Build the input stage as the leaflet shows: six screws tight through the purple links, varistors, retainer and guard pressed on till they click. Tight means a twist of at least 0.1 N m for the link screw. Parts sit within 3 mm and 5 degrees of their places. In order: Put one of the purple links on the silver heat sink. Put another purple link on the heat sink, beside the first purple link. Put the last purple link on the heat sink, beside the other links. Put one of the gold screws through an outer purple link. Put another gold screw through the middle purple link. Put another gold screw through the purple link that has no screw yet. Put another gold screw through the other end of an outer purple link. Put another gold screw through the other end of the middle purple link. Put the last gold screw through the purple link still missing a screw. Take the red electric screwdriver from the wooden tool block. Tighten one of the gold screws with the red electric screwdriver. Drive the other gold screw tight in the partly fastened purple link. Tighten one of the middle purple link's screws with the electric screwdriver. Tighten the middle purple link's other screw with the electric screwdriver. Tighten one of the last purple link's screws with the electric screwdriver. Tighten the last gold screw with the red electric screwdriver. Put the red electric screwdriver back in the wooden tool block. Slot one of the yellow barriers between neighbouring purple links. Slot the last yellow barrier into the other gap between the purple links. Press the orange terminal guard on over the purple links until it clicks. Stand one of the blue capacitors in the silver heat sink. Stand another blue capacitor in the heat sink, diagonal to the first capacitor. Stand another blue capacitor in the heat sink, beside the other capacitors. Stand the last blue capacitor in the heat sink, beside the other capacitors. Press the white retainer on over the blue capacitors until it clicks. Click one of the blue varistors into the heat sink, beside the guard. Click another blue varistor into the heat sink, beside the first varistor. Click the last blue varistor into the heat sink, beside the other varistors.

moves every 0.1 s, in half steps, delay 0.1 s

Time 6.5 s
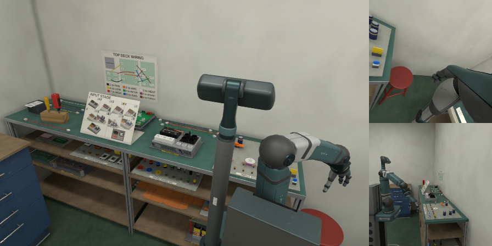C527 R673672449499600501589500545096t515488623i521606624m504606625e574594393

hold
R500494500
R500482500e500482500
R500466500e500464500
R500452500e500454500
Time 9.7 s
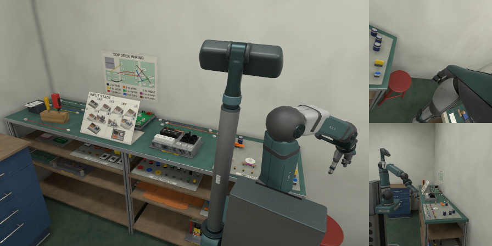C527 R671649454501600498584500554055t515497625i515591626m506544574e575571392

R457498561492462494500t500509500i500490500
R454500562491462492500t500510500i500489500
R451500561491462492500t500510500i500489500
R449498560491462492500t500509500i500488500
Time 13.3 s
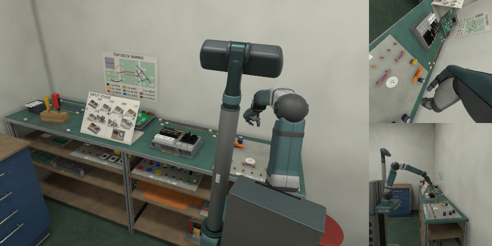C527 R609646539556580523436524573010t515529624i515565625m506544574e592573424

B500500462
B500500456
B500500449
R503500501 B500500443
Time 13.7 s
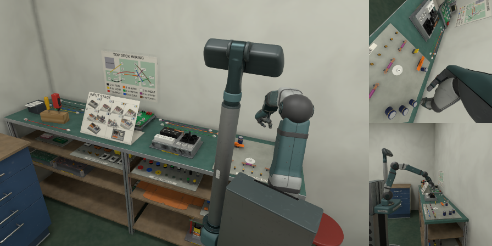C527 R627646535558580516445524580010t515529624i515565625m506544574e596573422

B500500438
B500500433
B500500428
B500500424
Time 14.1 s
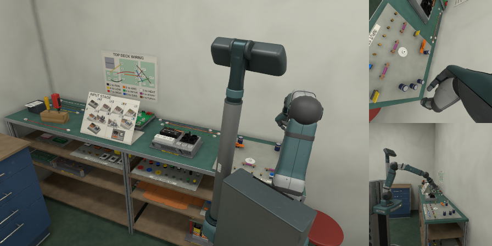C527 R654646524560580504461524589010t515529624i515565625m506544574e603573419

B500500420
R501500499 B500500417
B500500415
B500500412
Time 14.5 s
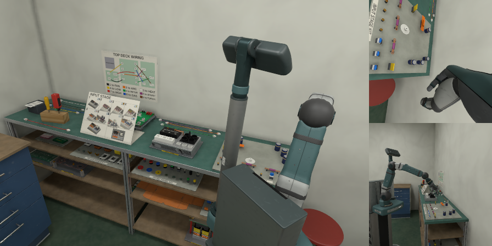C527 R683647504559580490483524595010t515529624i515565625m506544574e609573414

B500500410
B500500409
B500500410
B500500410
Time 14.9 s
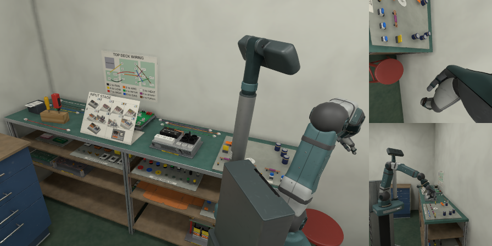C527 R709647474555580476507524597010t515529624i515565625m506544574e615573406

B500500410
B500500411
B500500413
B500500416
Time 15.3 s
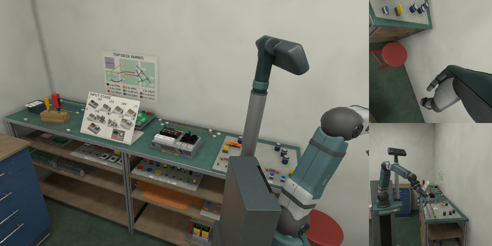C527 R727647440547580463531524592010t515529624i515565625m506544574e618573397

B500500419
B500500423
B500500427
B500500432
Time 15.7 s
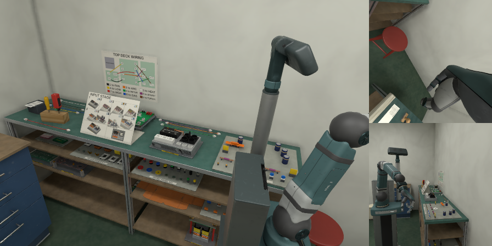C527 R735647407538580453551524583010t515529624i515565625m506544574e619573389

B500500437
B500500442
R498500500 B500500448
B500500454
